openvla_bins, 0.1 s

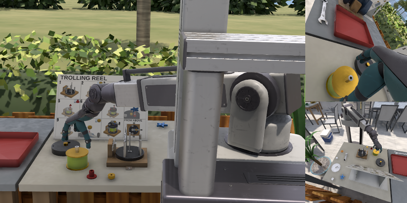R -283 148 1284, -3 96 29, -86 -17 48, 93, tips 15 -10 122, 23 103 119, 6 105 123, -9 31 79, -18 32 71. Base. Camera 621, 3 -96 -29

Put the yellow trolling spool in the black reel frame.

127 137 131 128 128 128 255 128 128 128 128 128 128 128 128 128 128 128 128 128 128 128 128 128 128
